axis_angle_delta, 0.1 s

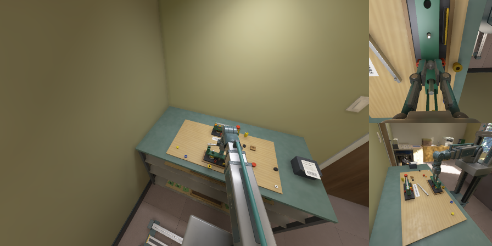R 568 141 100, 0 0 -100, -100 -1 0, 16. Base. Camera 31 200 844, 68 27 -68, 37 -93 0

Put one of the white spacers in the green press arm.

position: 0.0 0.0 -0.4; rotation: -0.44 0.90 0.00 0.1; gripper: 0.0
base: 0.0 0.0 0.0
